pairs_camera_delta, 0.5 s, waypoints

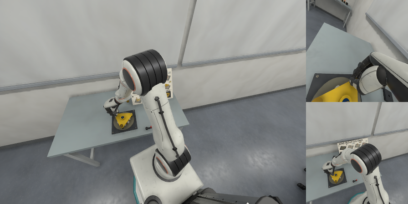R -323 102 863, 0 65 76, -95 -23 19, 0, tips 34 57 174, 33 74 177, 8 83 178, -14 61 80, -31 59 72. Camera 804, 0 -64 -77

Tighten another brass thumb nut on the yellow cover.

position x=+2 y=-4 z=+3 rotation rx=+0.3 ry=+0.2 rz=+0.1 grip=+7 thumb thumb_x=+1 thumb_y=-3 thumb_z=+0 index index_x=+0 index_y=+5 index_z=-1 middle middle_x=+0 middle_y=+4 middle_z=-1 ring ring_x=+0 ring_y=+0 ring_z=+0 little little_x=+1 little_y=+0 little_z=+0
